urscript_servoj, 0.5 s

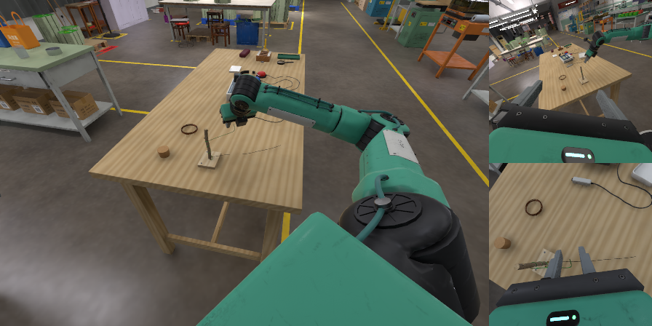R joints 51 67 -46 109 51 -81 -125, 633 -462 149, 54 -20 -82, -35 -94 0, 33. L joints 47 36 -17 125 -94 67 -31, 535 105 372, 37 -90 -25, -87 -24 -42, 110. Torso joints 604. Camera 116 -56 579, 54 -48 -69, -66 -75 0
servoj([0.8937, 1.1762, -0.7965, 1.9072, 0.8816, -1.4121, -2.1858]) # right
rq_move(179) # right
servoj([0.8197, 0.6279, -0.2950, 2.1743, -1.6374, 1.1701, -0.5419]) # left
rq_move(0) # left
set_torso([0.604])

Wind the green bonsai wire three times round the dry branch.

servoj([0.9600, 1.2099, -0.7553, 1.9896, 0.9493, -1.5201, -2.1752]) # right
